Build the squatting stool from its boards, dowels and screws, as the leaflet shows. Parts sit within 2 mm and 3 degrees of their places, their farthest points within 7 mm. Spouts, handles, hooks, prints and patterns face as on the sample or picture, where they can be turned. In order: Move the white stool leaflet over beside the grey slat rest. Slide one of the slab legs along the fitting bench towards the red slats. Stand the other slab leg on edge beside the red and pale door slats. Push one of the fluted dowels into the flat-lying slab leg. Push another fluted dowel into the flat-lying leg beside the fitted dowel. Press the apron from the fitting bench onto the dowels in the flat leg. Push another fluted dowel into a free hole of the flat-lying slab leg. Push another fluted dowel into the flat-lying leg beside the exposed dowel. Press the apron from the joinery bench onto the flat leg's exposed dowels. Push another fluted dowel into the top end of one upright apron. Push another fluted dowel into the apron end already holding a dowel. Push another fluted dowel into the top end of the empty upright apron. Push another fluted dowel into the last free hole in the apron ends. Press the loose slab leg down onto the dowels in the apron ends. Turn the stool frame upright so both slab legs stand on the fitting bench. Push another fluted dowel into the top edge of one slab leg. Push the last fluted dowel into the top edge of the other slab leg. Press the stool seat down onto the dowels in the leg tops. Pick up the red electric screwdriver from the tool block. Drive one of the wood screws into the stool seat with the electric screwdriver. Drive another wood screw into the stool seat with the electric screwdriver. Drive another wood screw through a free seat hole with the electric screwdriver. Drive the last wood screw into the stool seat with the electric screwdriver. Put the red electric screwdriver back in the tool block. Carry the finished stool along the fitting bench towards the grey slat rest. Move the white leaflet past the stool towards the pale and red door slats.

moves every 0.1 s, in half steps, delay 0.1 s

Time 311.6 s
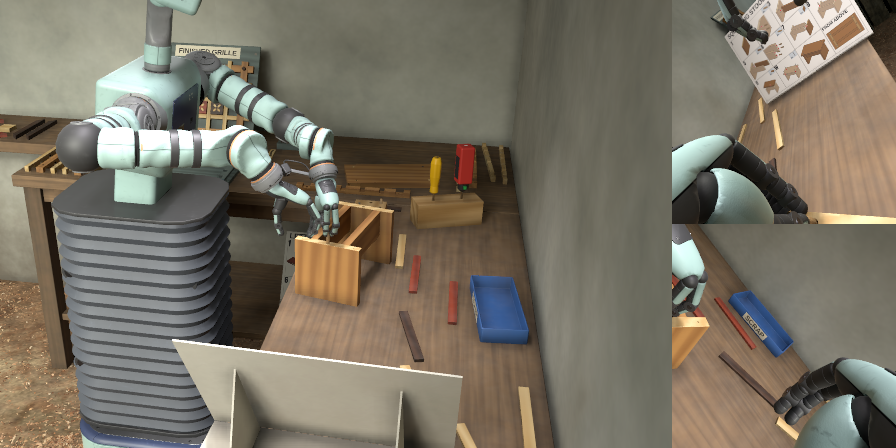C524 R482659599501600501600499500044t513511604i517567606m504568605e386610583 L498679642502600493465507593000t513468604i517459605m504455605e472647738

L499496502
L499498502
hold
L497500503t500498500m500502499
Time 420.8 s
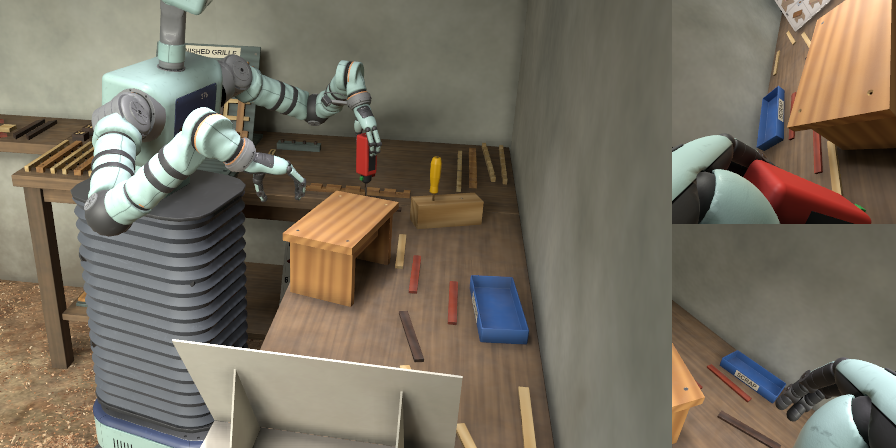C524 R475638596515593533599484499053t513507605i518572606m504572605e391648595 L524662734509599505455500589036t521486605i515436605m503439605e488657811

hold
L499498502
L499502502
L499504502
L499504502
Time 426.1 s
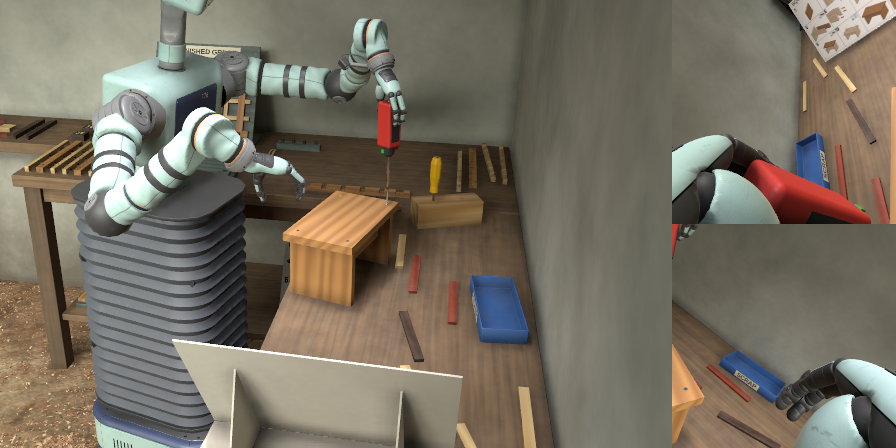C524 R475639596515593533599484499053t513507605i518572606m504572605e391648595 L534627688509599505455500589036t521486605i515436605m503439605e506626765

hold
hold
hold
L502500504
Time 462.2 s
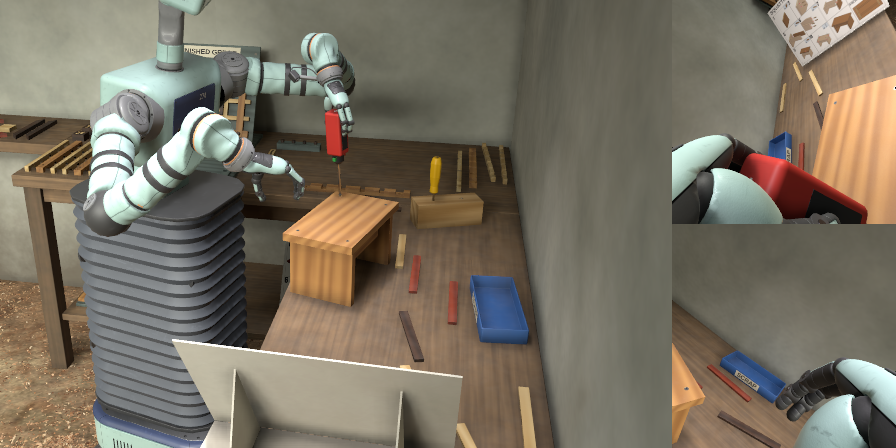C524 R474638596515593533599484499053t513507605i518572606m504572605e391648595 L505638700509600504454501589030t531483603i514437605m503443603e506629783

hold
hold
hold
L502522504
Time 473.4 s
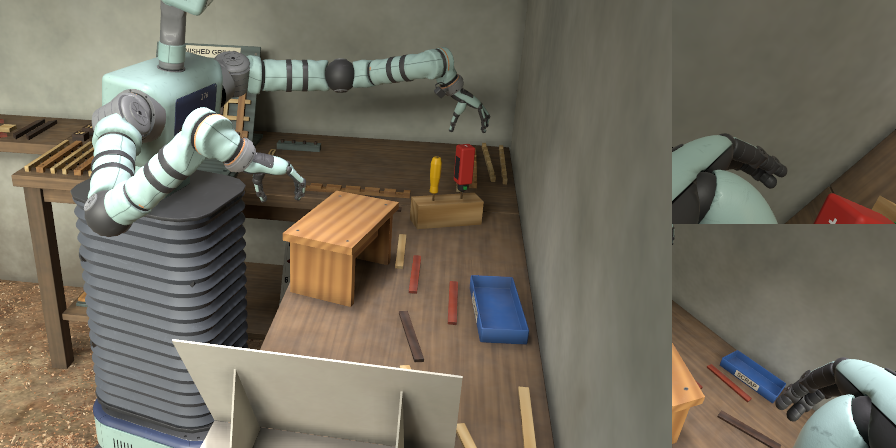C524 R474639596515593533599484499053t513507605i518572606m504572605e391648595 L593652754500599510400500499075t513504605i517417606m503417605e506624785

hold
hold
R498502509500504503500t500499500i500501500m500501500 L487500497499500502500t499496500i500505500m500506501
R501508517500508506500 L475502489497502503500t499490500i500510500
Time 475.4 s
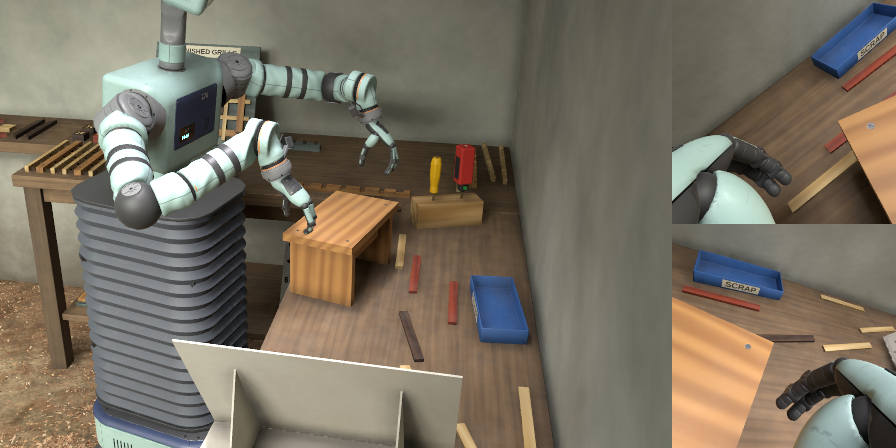C524 R482669635497594534573526436054t513506605i518573606m504573605e405645597 L526667714470594485405471513055t513494605i518427605m503427605e502636796

L450508472493502508500
L469504484496502505500
L484500494
hold
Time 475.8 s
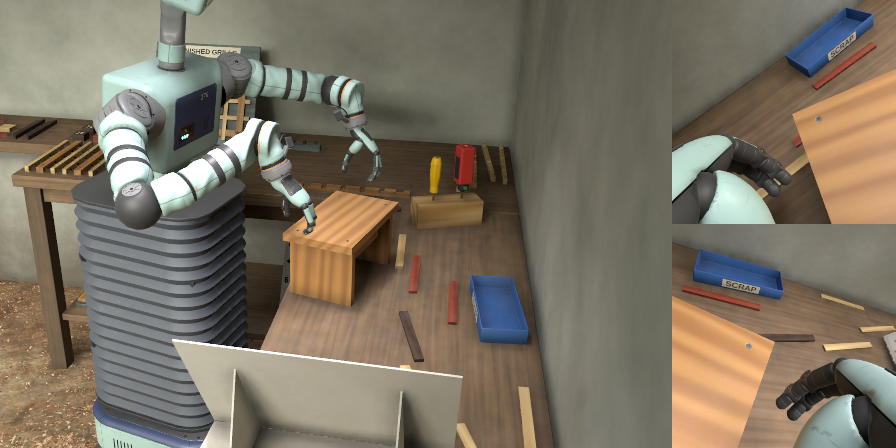C524 R482670635497594534573526436054t513506605i518573606m504573605e405645597 L516669709465592482407468515055t513494605i518427605m503427605e502638794

L499496502
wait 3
R498498499 L500498500
L502498501
hold
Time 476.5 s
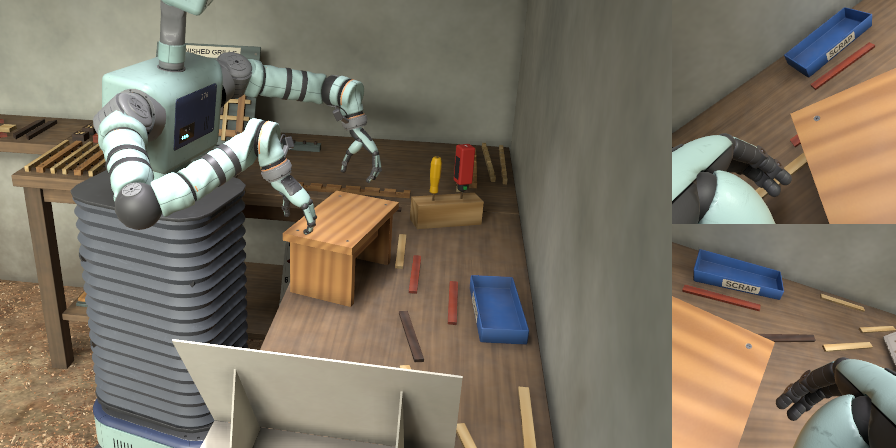C524 R482670635497594534573526436054t513506605i518573606m504573605e405645597 L517669708465592482407468515055t513494605i518427605m503427605e503638793

hold
hold
R499508504 L496508499
R500522506 L495522496
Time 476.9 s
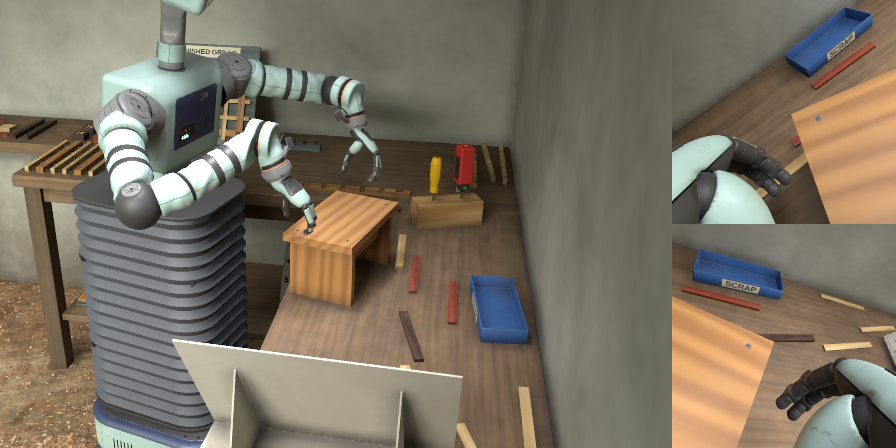C524 R482670635497594534573526436054t513506605i518573606m504573605e405645597 L517670708465592481407468515055t513494605i518427605m503427605e502638793

R501536508e501536514 L495536493499500502500
R504544511 L494542492
R504536514 L492534491
R504522517 L491520486
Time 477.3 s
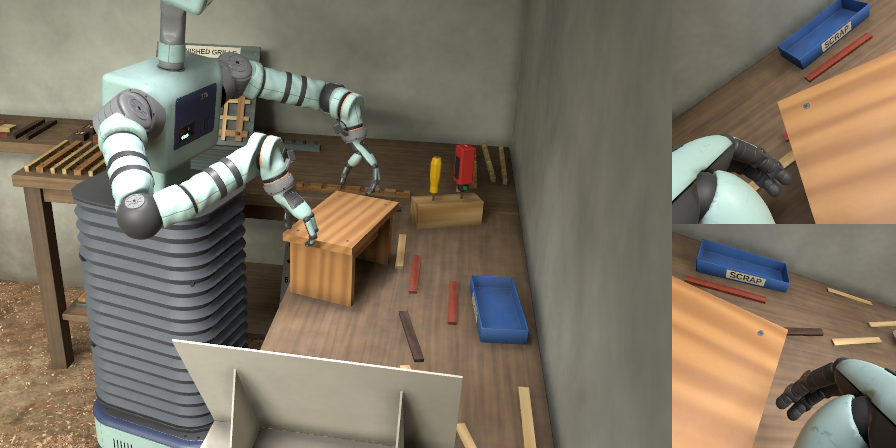C524 R483679637497594534573526437054t513506605i518573606m504573605e405652600 L516678707464591481407467516055t513494605i518427605m503427605e501643793

R505508518 L490508484
R509498521 L489500482e501510477
R509496521 L489498482500500500500e501508477
R509498521503500500500i504499500 L487498481e503506479
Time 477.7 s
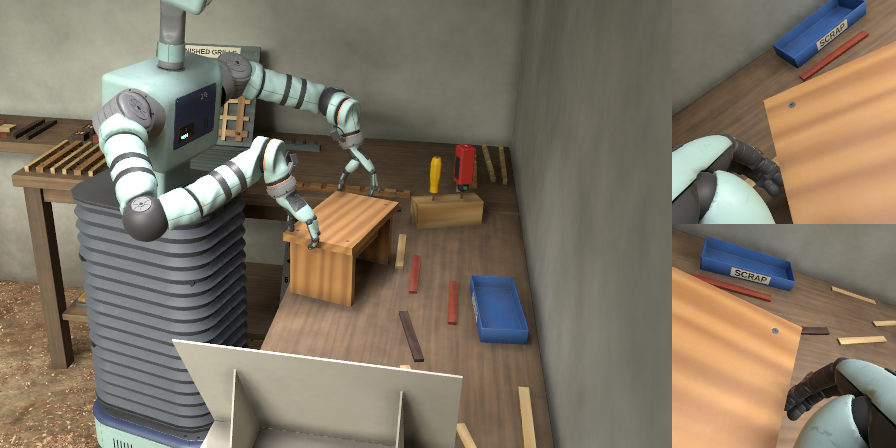C524 R484681640497594534572525436055t513506605i513575605m503573605e407654601 L514680704465592481407467515056t513494605i513425605m503427605e501645789

R508498518 L490500484i506503501
Ri508495501 Li508505501
Ri509493501 Li509507501
Ri509491501 Li509508501
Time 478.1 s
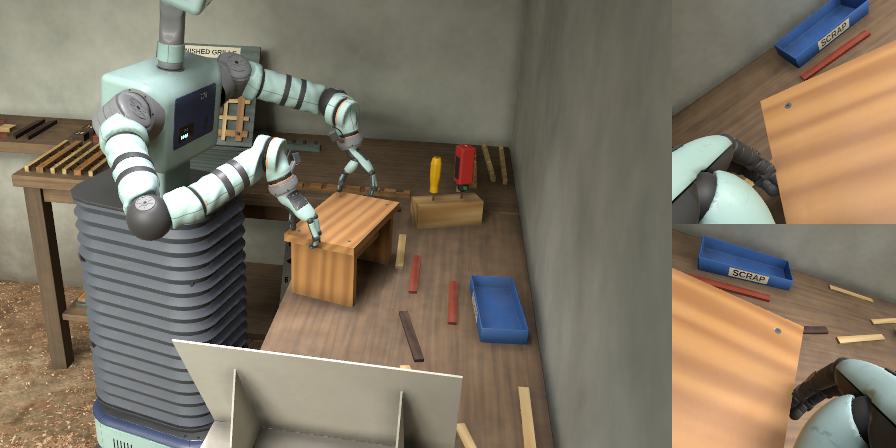C524 R485680641498594533571525434058t513506605i511579604m502575605e409654602 L514680703466592482406468513057t513495605i511423604m502426605e502646787

Ri510490501 L491498489i510509501
R502492515i510489501 L491492489
R504486517i511488501 L491484486i511510501
R504478517i511487501 L488478487i511512501
R501472517i511486501 L485472490496506502500i512516502
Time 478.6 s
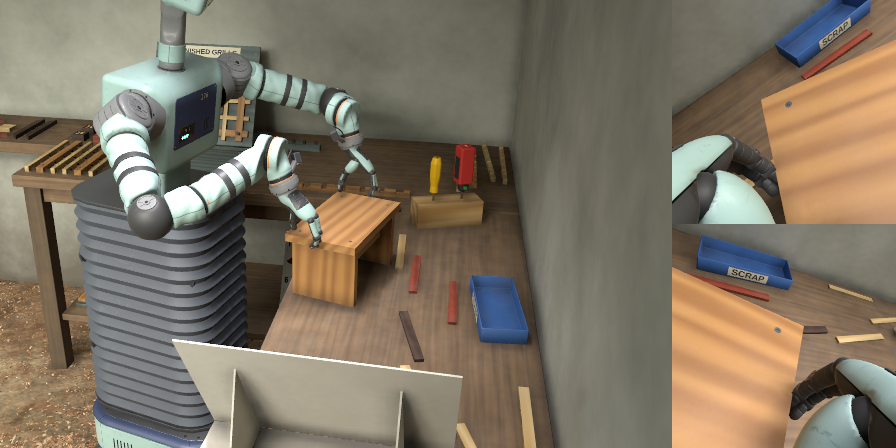C524 R485680641497594534570526434059t513506605i512580604m502575605e410653602 L515680702466592482406467512059t513495605i512420604m502426605e502645787

R497470519i512484501 L485470490i512520502
R497474519i512482501 L485472490i511522502
R498480517i510486502 L487480491i511524501
R501488517i507492502 Li511525500
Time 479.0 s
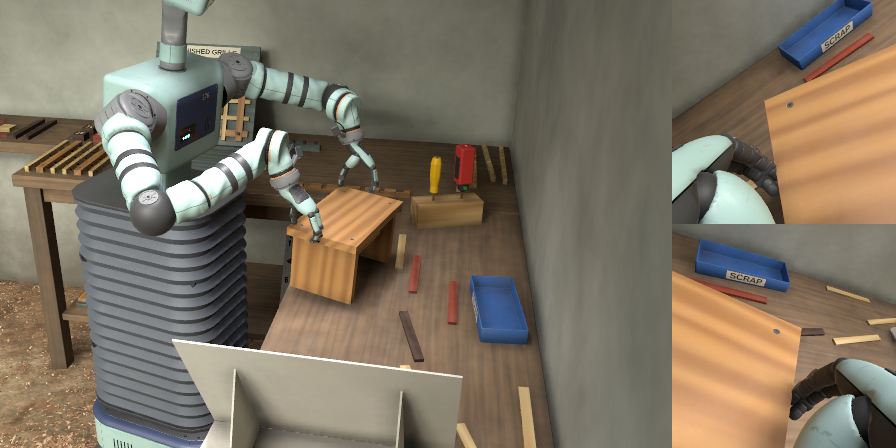C524 R485676641497594534570526433060t513506605i512582603m503574605e410650601 L514676702465592482406467511060t513495605i513418604m503426605e503642787

Rt500502500i506493502 Li511526500
Ri506491502 Li510526499
Li508525498
hold
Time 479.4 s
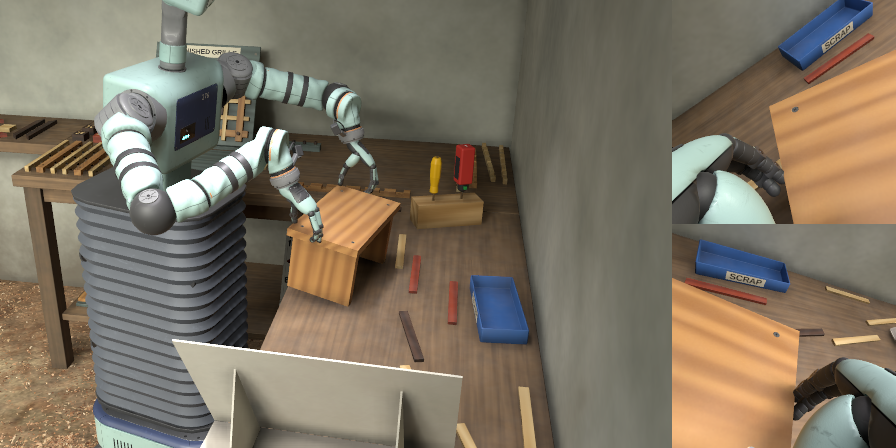C524 R485676641497594534570526433062t513507605i509588602m501575605e411650601 L515676702465592482406467511056t513495605i515425605m503427605e503641787

Li507522497
Li507521497
Ri509486504 Li508520497
hold
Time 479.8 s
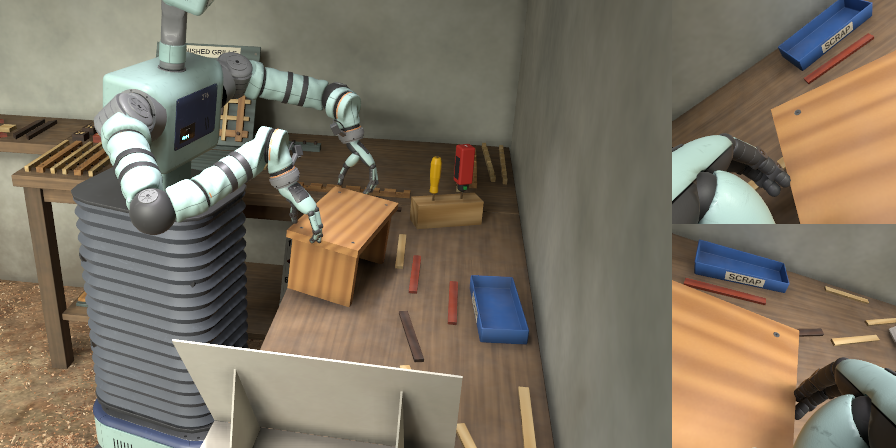C524 R485676641497594534569526433063t513507605i509590601m500577605e410649601 L514676702465592483406467511054t513495605i517429605m503427605e503641787

Li507518498
hold
Li507517498
hold
Li508516498
hold
Li508515498
hold
Li508514499
hold
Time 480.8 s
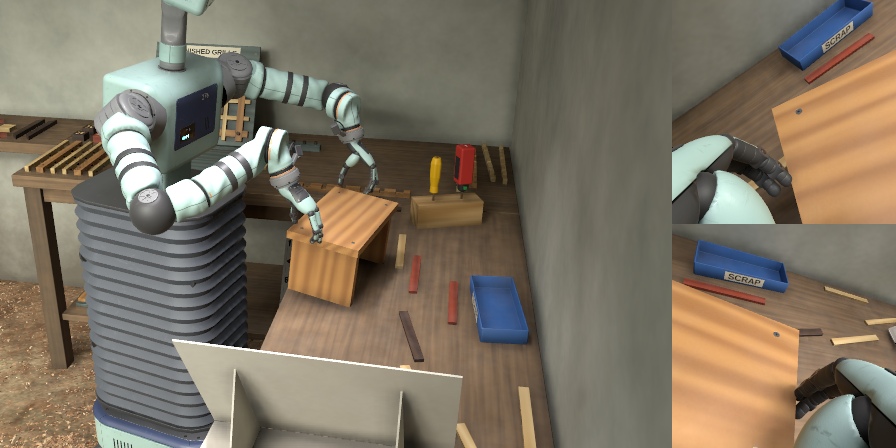C524 R485676641497594534569526433064t513507605i509590601m500578605e410649601 L515676702465592483406467511054t513495605i518429605m503427605e503641787

hold
hold
Li508515499
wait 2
Li508516498
hold
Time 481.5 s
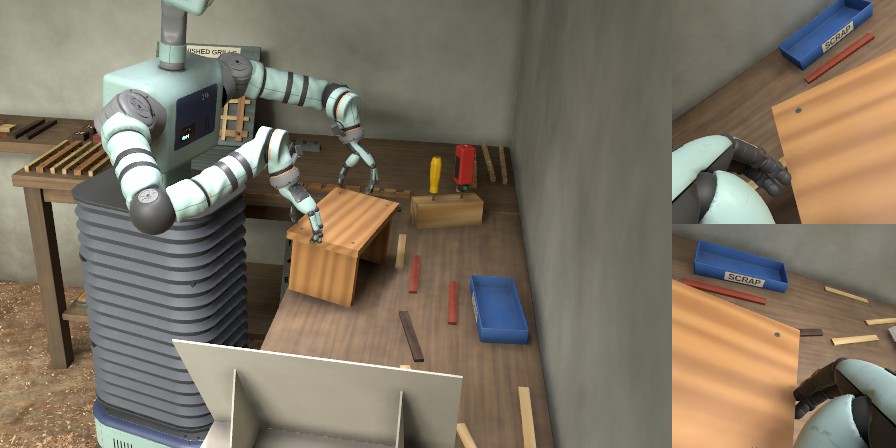C524 R485676641497594534569526433064t513507605i509590601m500578605e410649601 L515676702465592483406467511055t513495605i518427605m503427605e503641787

hold
R499494520 L484492488
R496496520 L482496490
R494500522 L479498490
R492502522 L478500492
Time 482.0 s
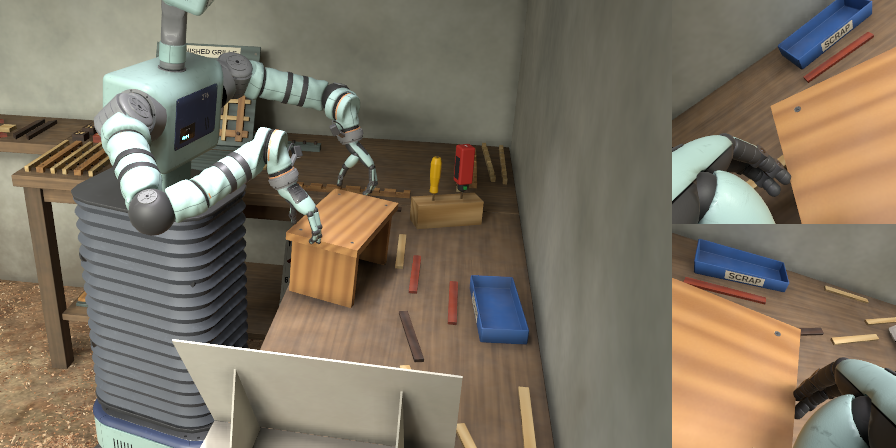C524 R484677641497594533569526433064t513507605i509590601m500578605e410650601 L514677703465592483406467511055t513495605i518427605m503427605e503642787

R492504522 L478502492
R494502522 L480500493
R494500522 L481500491
R497500521
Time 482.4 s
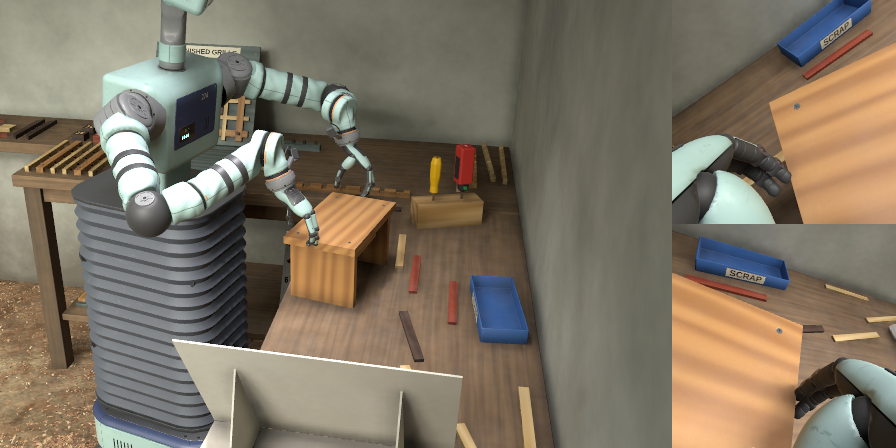C524 R483678642498594533570525433064t513507605i509591601m500578605e409651600 L512678703466592482406468511055t513495605i519426605m503427605e503643788

hold
hold
hold
hold
R501498511506488500500 L492498491495506506500
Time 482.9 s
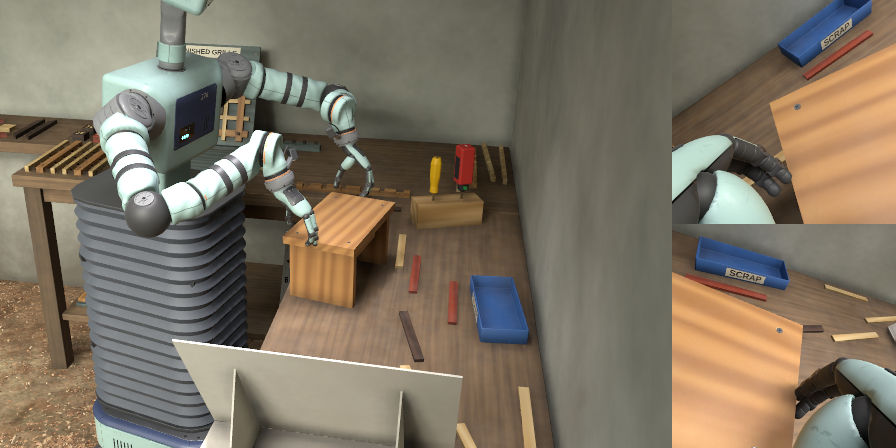C524 R483678642498594533570525433064t513507605i509591601m500578605e408651600 L512678704467592482406468511055t513495605i519427605m503427605e502643788

R503498503 L498500496496504507500i506516500
R505498494507488501500 L501502498496502507500
R503498487507488501500e493514505 L501504498496500507500
R503500481504490501500 L497508492i503508500
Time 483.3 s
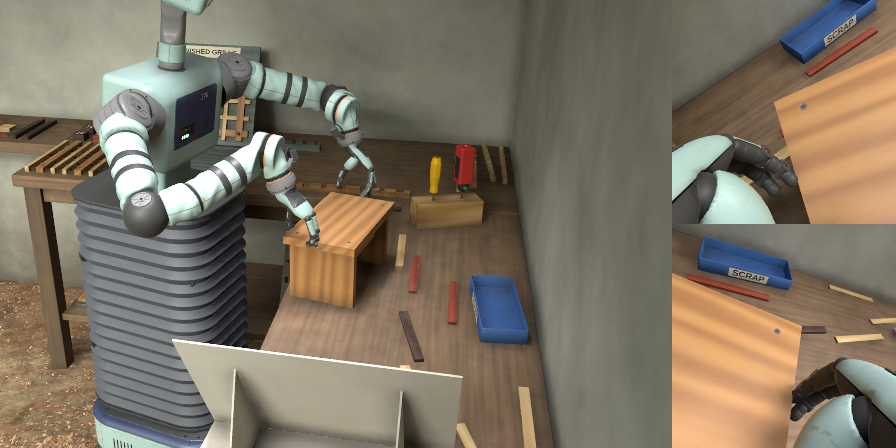C524 R483678639496594535572527436059t513507605i511585603m502573605e407651600 L514679704464591480407465509051t513495605i522435606m503427605e502643789

R504500480504492501500 L489508482i502504500
R503504484504492501500t500501500i504494501m500499500 L484506478i501500500
R502510489 L484502476i501498500
R504508501m500499500 Li501495501
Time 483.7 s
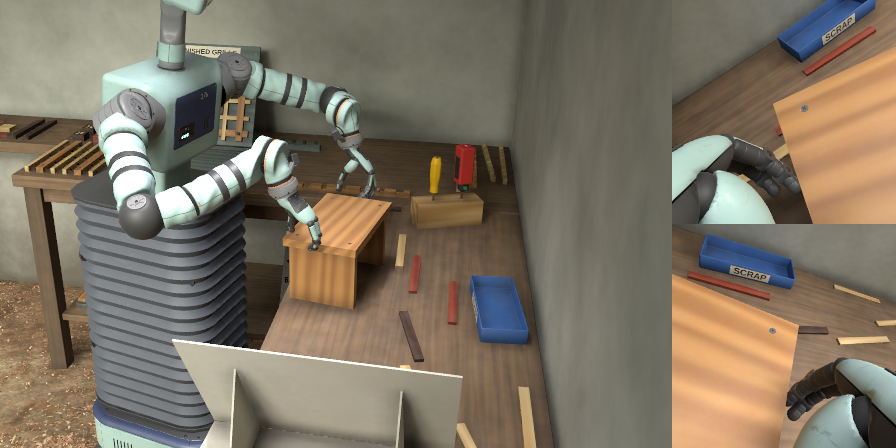C524 R484679635493593536574529439055t513508605i514579605m503573605e405653600 L513680702463591480407464509048t513495605i521441605m503427605e502644787

R505506515t500498500i504494501m500501500 L491500489i502492501
R506502524i505493501 Li503490501
R509502526i506492501m501500500 Li504488501
Ri508491502 Li505486500
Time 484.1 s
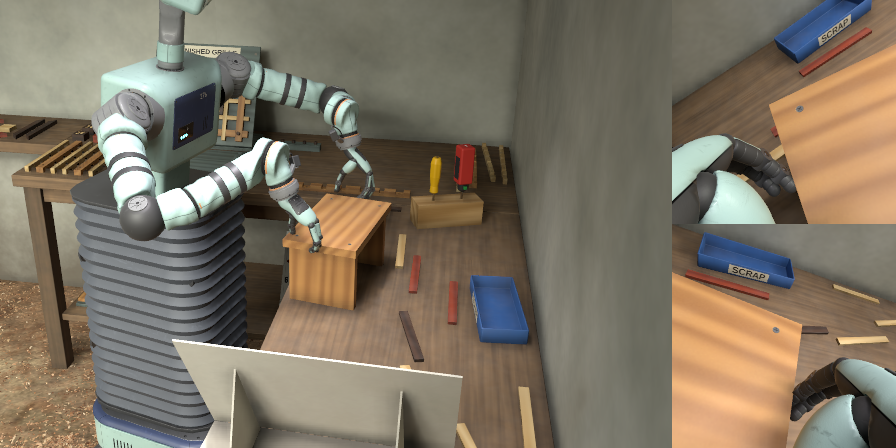C524 R485680635494593535573528438058t513507605i511581604m502574605e406653601 L512680701463591480407464509050t513495605i519437605m503427605e502644786

Ri510489502 Li505486500
Ri510485502 Li505488499
R504500517i510486502m501499500 Li505491500
Ri509485501 Li505495500
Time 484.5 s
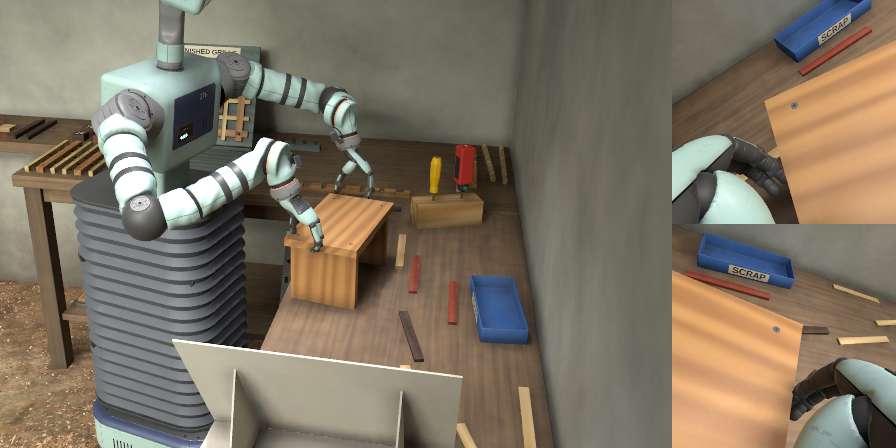C524 R485680636494593535573528437058t513506605i513580604m503573605e407654601 L512680701463591480407464509057t513495605i517423605m503427605e502644786

Ri509484501 Li506500500
Ri508483501 Li506502500
Ri508483501 Li506504501
Ri508482500 Li506506501 B500499500
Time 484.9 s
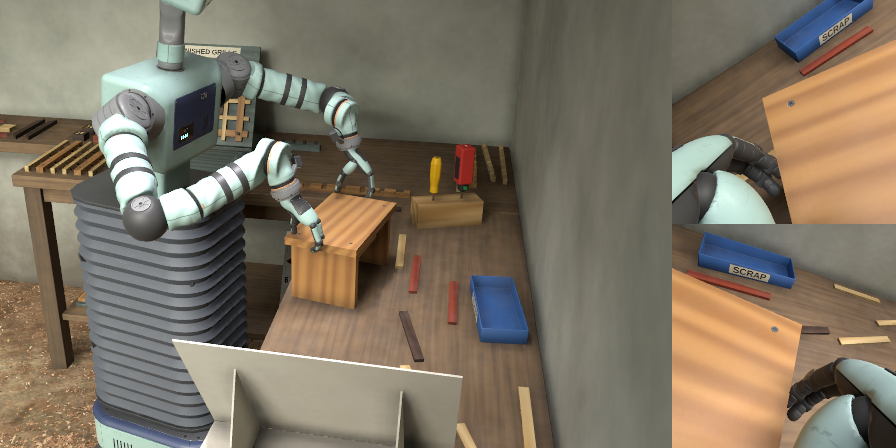C524 R485681636494593535573528438056t513506605i514577605m503573605e407654601 L512680701463591480407464508059t513495605i517419604m503427605e502644786

R501498517i508482500 Li507508501 B500498500
Ri508482500 Li507509501 B501497500
Ri507482499 Li507511502 B501496500
Ri506482499 Li507512502 B501495500
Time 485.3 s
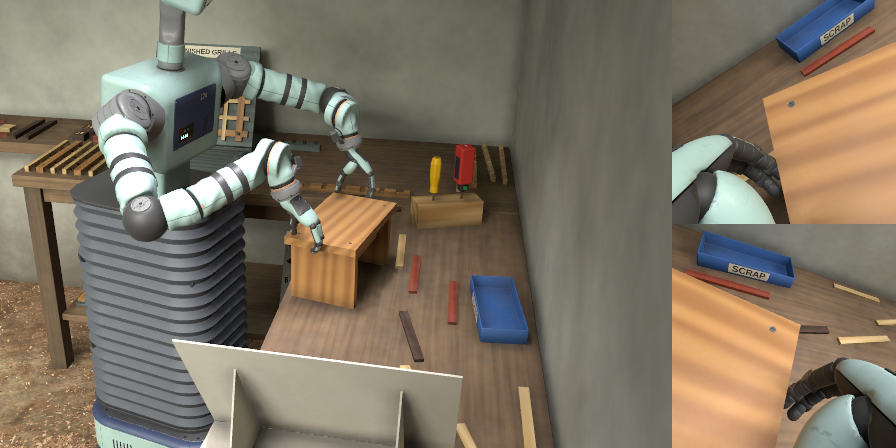C524 R485681635494593535573528438055t513506605i516574605m503573605e407654600 L513680701464591480407464508059t513495605i516420604m503427605e502644786

Ri506483499 Li507513502 B501495501
Li507514501 B501495501
Li508516501 B501494500
Ri506487499 Li508517501 B502493500
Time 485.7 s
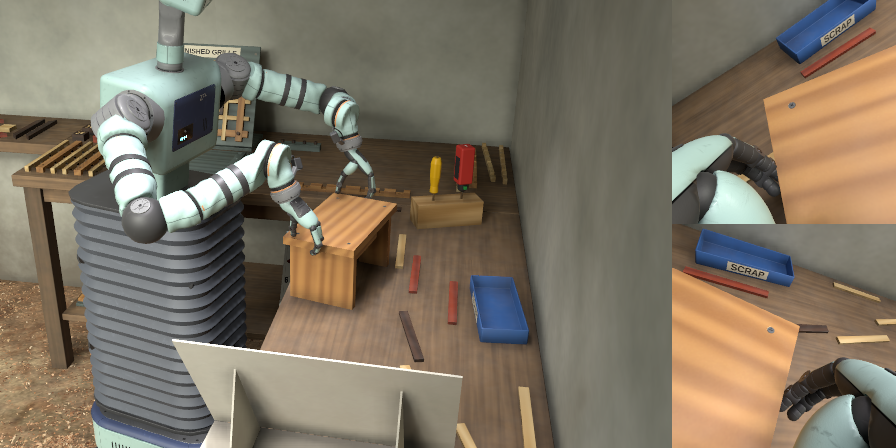C524 R485681634493593535573529438052t513506605i518569606m503573605e407654598 L513680699464591480407465507059t513495605i514420604m503427605e502644784

Ri506489499 Li508518501 B502492500
Ri506490499 Li508519501 B502492501
Li508520500 B502492501
Ri506491499 Li509520500 B502491501
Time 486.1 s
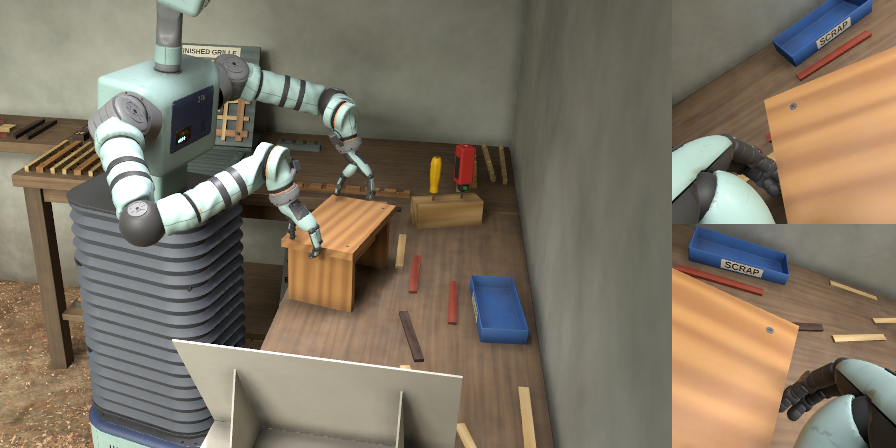C524 R485681630493593535573529438052t513506605i518569606m503573605e407654595 L512680696464591480407465506058t513495605i514422605m503427605e501644781

Ri506492499 Li509520499 B502491501
Ri506492499 Li509520499 B502491501
Li508520499 B502490501
Ri506491500 Li508520499 B502490501
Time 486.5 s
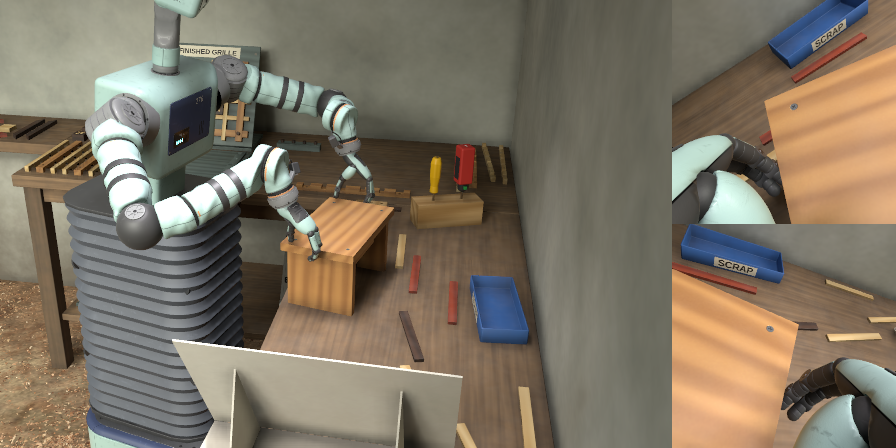C524 R484681626493593535573529438054t513506605i518572605m503573605e406654591 L512680692464591480407464506056t513495605i516426605m503427605e500644777

B502490501
Ri507490500 Li508519499 B502489501
Ri507489500 Li508518499 B502489501
R501496514504492498500 L486494485 B503490501
